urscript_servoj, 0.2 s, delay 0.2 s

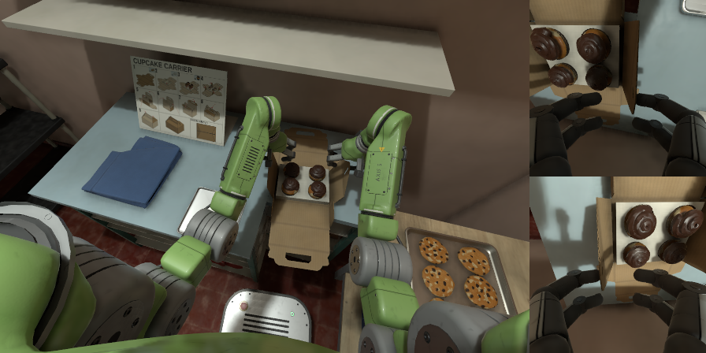R joints 3 -5 62 61 143 128 44, 584 -188 144, 27 14 -95, -2 99 14, 40, tips 19 -28 131, 18 28 130, -18 28 130, -18 -28 131. L joints -16 5 46 69 137 129 61, 584 37 144, 27 -14 -95, 2 99 -14, 40, tips 18 28 130, 18 -28 131, -18 -28 130, -18 28 130. Torso joints 757. Base. Head 8 57. Camera 103 9 750, 54 8 -84, 14 -99 0
servoj([0.0555, -0.0836, 1.0826, 1.0572, 2.5013, 2.2311, 0.7707]) # right
rq_move(174) # right
set_thumb([0.019, -0.028, 0.131]) # right
set_index([0.018, 0.028, 0.130]) # right
set_middle([-0.018, 0.028, 0.130]) # right
set_ring([-0.018, -0.028, 0.131]) # right
servoj([-0.2809, 0.0928, 0.8084, 1.2068, 2.3866, 2.2587, 1.0572]) # left
rq_move(174) # left
set_thumb([0.018, 0.028, 0.130]) # left
set_index([0.018, -0.028, 0.131]) # left
set_middle([-0.018, -0.028, 0.130]) # left
set_ring([-0.018, 0.028, 0.130]) # left
set_torso([0.757])
set_base([0.000, 0.000, 0.0000])
set_head([0.1409, 0.9950])

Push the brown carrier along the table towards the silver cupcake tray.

servoj([0.1730, 0.0253, 1.0302, 0.9129, 2.6112, 2.0964, 0.7278]) # right
rq_move(175) # right
set_thumb([0.019, -0.028, 0.130]) # right
servoj([-0.1508, 0.1429, 0.7418, 1.1704, 2.4790, 2.1693, 0.9915]) # left
set_index([0.018, -0.028, 0.130]) # left
set_ring([-0.018, 0.028, 0.131]) # left
set_torso([0.749])
